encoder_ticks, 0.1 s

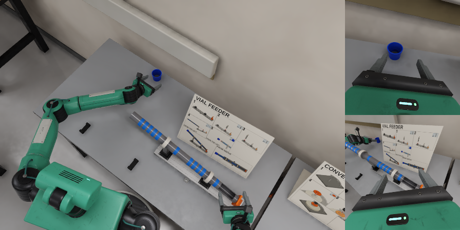R joints 100 138 -75 129 -54 60 -31, 296 -545 287, 80 29 -53, 34 -94 -1, 90. L joints 72 20 -81 80 -156 49 60, 813 -3 78, 82 -28 -50, -32 -95 0, 84. Torso joints 585. Base. Camera 17 -361 1517, 40 12 -91, 31 -95 1
3185,3614,1192,3512,1432,2729,1699,90,2872,2272,1121,2962,278,2600,2735,84,585,0,0,2048

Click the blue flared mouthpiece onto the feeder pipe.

3185,3614,1192,3512,1432,2729,1699,90,2871,2278,1127,2945,282,2590,2730,84,585,0,0,2048
